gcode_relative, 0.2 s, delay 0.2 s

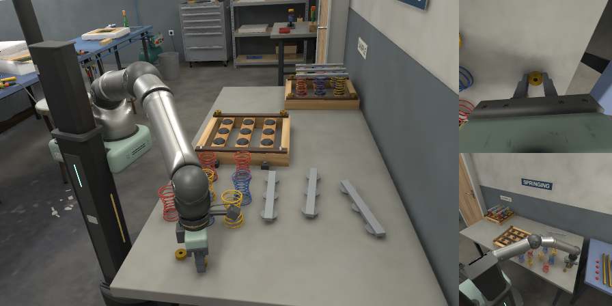R -353 -572 16, 0 1 -100, -87 -50 0, 28. Base. Camera -841 -911 628, 79 39 -48, 41 -91 -6

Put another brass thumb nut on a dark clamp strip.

G91 G1 X26.7 Y-1.8 Z26.6 A0.0 B-0.1 C7.0 S0.0
